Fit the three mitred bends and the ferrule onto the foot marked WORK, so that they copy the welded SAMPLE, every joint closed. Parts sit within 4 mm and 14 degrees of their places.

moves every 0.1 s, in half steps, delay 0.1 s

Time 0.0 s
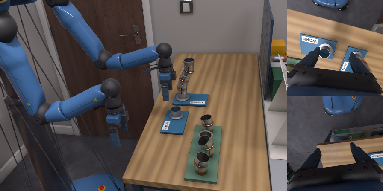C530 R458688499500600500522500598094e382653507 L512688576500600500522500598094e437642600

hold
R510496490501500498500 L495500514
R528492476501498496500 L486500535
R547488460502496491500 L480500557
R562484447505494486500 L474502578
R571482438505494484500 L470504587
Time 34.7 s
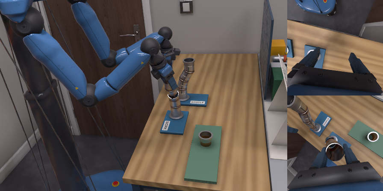C530 R515658547530591529551510414052e430646521 L516688632500600500522500598094e440651623

R501506506503504500500
R499506504
R499506504500502500500
R501506506502504501500
R501506506
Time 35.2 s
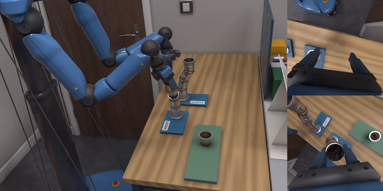C530 R516661549531591529548512413052e429646521 L516688632500600500522500598094e440651623

R500506503
R500506503
R500504503
R500504500
R498504496
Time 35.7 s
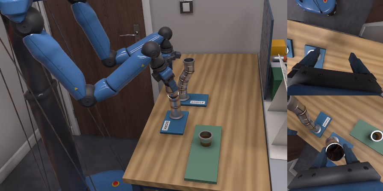C530 R516663549530591529548512413052e428646521 L516688632500600500522500598094e440651623

R498502496
R498502499
R500502500497500500500
R500500503493500502500
R499500504490500503500
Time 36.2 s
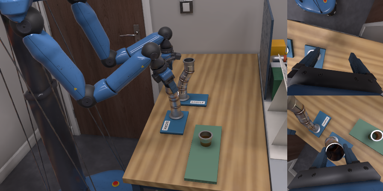C530 R516664549530592527547510413052e428646521 L516688632500600500522500598094e440651623

R500500507489500502500
R501500508489500502500
R501500508490500503500
R501502508492500504500
R501502508493500502500
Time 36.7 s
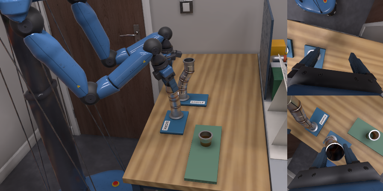C530 R516664551528594519547504412052e430645524 L516688632500600500522500598094e440651623

R501504508494500501500
R501506508497500500500
R501506506
R501506506
R501506506
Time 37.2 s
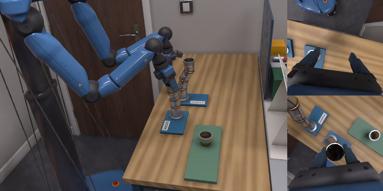C530 R517666553527595515547501412052e431645525 L516688632500600500522500598094e440651623

R501506506
hold
hold
hold
R500504503500500500514
R499502502
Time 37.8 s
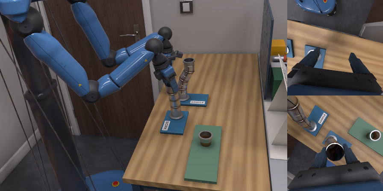C530 R517667553527595515547501412052e432644526 L516687632500600500522500598094e440651623

hold
hold
hold
hold
hold
hold
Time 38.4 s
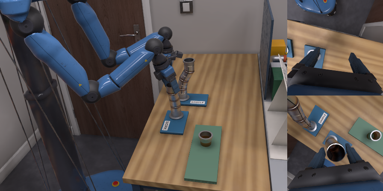C530 R517667554527595515547501412066e431645526 L516688632500600500522500598094e440651623

hold
R492476497
R488454489500500500505
R494446468502500497500
R502450444505498496506
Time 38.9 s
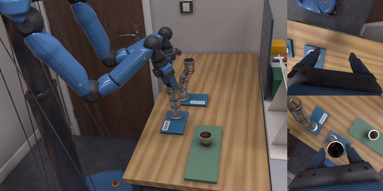C530 R516662553527595515547501412066e432644526 L516688632500600500522500598094e440651623

R515466424506498495500
R529486412508498493508
R536514412509496492500
R543536419507496490500
R544556431503498492500
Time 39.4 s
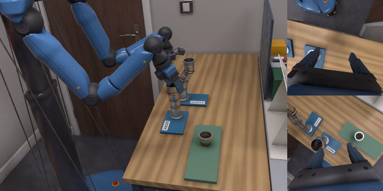C530 R522657530533592523550504413075e434644515 L516688632500600500522500598094e440651623

R544566441503498492500
R544572448502498494500
R544578451499498494504
R545582453499498494500
R542582457498498496500
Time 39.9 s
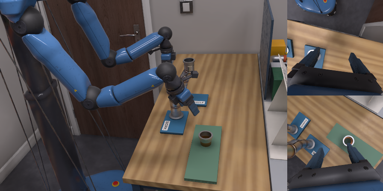C530 R534677514537589526552503415075e436643509 L516688632500600500522500598094e440651623

R538576463497498498500
R532566471
R524548481497500498500
R516530489
R506516495
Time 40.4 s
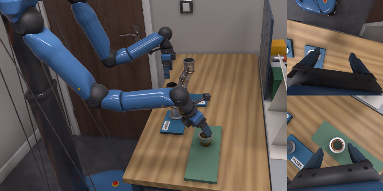C530 R543694505538589525553501415079e442639506 L516688632500600500522500598094e440651623

R503508500498500499503
hold
hold
R500500500
R500500500500500500503
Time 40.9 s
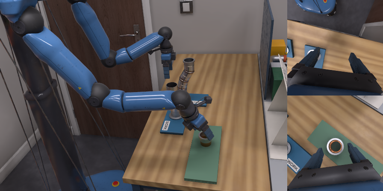C530 R544696505539589524553500415081e443638506 L516688632500600500522500598094e440651623

R500500500500500500494
hold
hold
hold
R506512505
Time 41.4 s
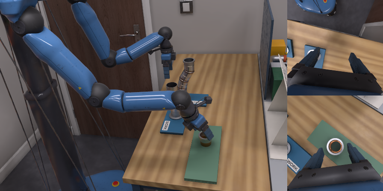C530 R544696505539589524553500415076e443638506 L516688632500600500522500598094e440651623

R514528508
R516532509
R511530508
R506516505
hold
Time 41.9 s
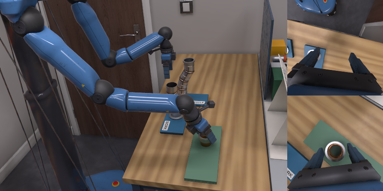C530 R547703507538589524553500415076e447636506 L516688632500600500522500598094e440651623

R500498500
R499500502500500500471
hold
hold
hold
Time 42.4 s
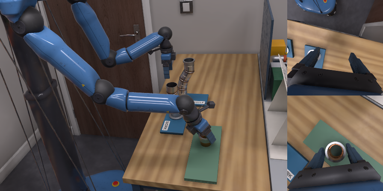C530 R547703507539589524553500415059e447635506 L516688632500600500522500598094e440651623

hold
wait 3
R498474503500498500500
R494448508
R484430525503496500500
R473420542504494498500
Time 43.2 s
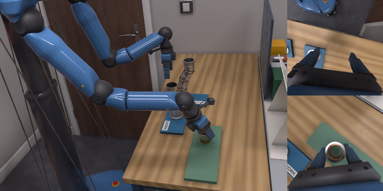C530 R547698508538589525554500416059e446637507 L516688632500600500522500598094e440651623

R469414549505492496500
R467414550507492498500
R473410547507492498500
R477408540507490498500
R477406538507490498500
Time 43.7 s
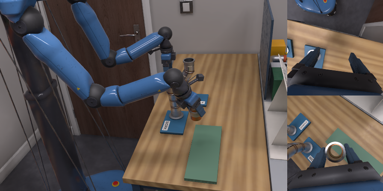C530 R539675520539587531559502419059e438641510 L516688632500600500522500598094e440651623

R476406539507490498500
R470412550506490499500
R463424560507492500500
R453444573507492500500
R449462579506490499500
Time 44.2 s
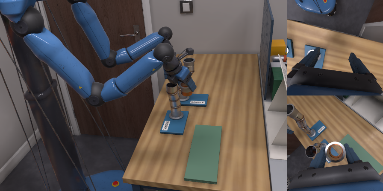C530 R531651533537584539566506425059e439641513 L516688632500600500522500598094e440651623

R451480576506492499500
R455494567504494501500
R469504549
R481508528503496500500
R490506513
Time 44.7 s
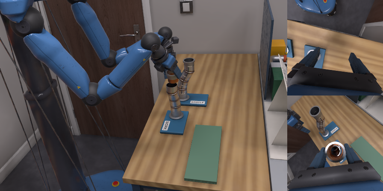C530 R519647552535583544571508430059e433645519 L516688632500600500522500598094e440651623

R496502505
R498502503
hold
hold
hold
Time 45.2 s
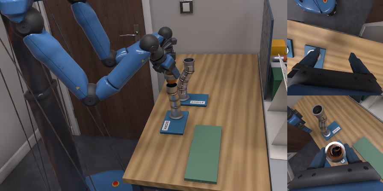C530 R518648554535582545571508430059e432645520 L516688632500600500522500598094e440651623

hold
R500500500
R500504500
R497506500
R497506500
R500506500500502500500
R500508500
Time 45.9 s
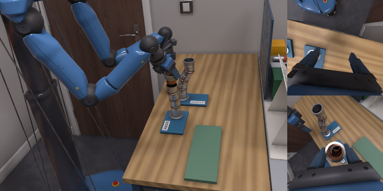C530 R518650554535582545571509430059e431645520 L516688632500600500522500598094e440651623

R498508499
R498508499
R498508499
R498506499
R498504496
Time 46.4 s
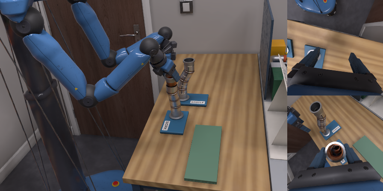C530 R518652554535582545571509430059e429646519 L516688632500600500522500598094e440651623

R498502496
R498500496
R499500494
R498502496496500502500
R498502499493500502500
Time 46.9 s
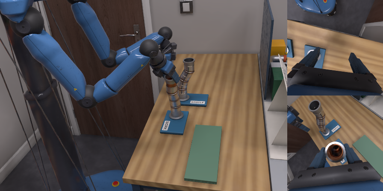C530 R517653552535582545571508430059e429646519 L516688632500600500522500598094e440651623

R500502503490500503500
R499504504488500503500
R499506504488500503500
R501506506489500502500
R501508506492500501500
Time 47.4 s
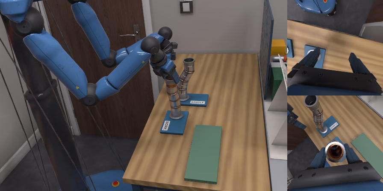C530 R517655553532588536570503429059e431645522 L516688632500600500522500598094e440651623

R500508503493500502500
R499510502
R499510502
R499510502
R497508500
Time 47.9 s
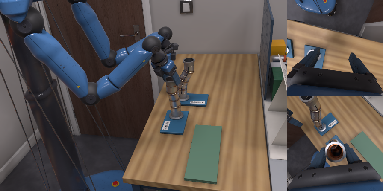C530 R518658554531589532570501429059e431645522 L516688632500600500522500598094e440651623

R497508500
hold
hold
hold
R500504500499500502515
R500502500
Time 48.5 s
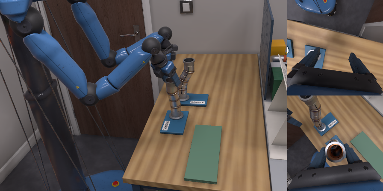C530 R517659554532589532570501429059e430645522 L516688632500600500522500598094e440651623

hold
hold
hold
hold
R492478494
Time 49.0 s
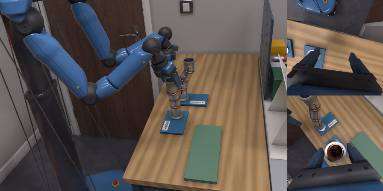C530 R517659554531589532570501429074e430645522 L516688632500600500522500598094e440651623

R484458485500500500504
R470452480502500497500
R455456477502500494507
R435466474502500491500
R418478473504502488506
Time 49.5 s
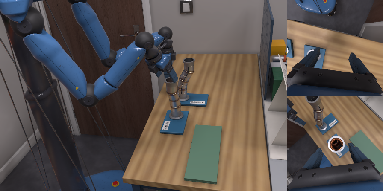C530 R511649550534588533570500429085e429646521 L516688632500600500522500598094e440651623

R414494475504502488500
R417506478504500491503
R430508483503500492500
R451506489502500494500
R475504494
